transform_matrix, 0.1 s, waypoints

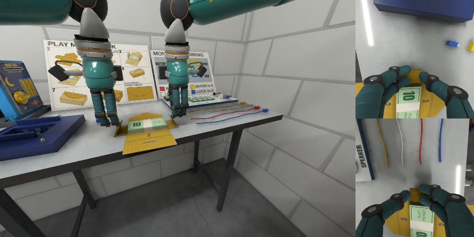R 515 -154 40, 18 -4 -98, -98 4 -18, 14, tips 0 -16 146, 12 15 147, -12 15 147. L 522 25 40, 18 3 -98, 98 -5 18, 14, tips 0 16 145, 12 -15 146, -12 -16 147. Base. Camera 185 -33 170, 85 -33 -41, -36 -93 0
right matrix: -0.041 -0.982 0.182 0.515 -0.999 0.035 -0.037 -0.154 0.029 -0.184 -0.983 0.040; gripper: 0.014; thumb: 0.000 -0.016 0.146; index: 0.012 0.015 0.147; middle: -0.012 0.015 0.147
left matrix: 0.041 0.983 0.177 0.522 0.999 -0.046 0.027 0.025 0.034 0.176 -0.984 0.040; gripper: 0.014; thumb: 0.000 0.016 0.145; index: 0.012 -0.015 0.146; middle: -0.012 -0.016 0.147
base: 0.000 0.000 0.000

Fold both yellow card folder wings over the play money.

right matrix: -0.035 -0.983 0.180 0.515 -0.999 0.028 -0.037 -0.146 0.031 -0.181 -0.983 0.033; gripper: 0.015
left matrix: 0.041 0.985 0.167 0.521 0.999 -0.045 0.020 0.017 0.027 0.166 -0.986 0.033; gripper: 0.015; thumb: 0.000 0.016 0.146; middle: -0.012 -0.017 0.147
base: 0.000 0.001 0.000
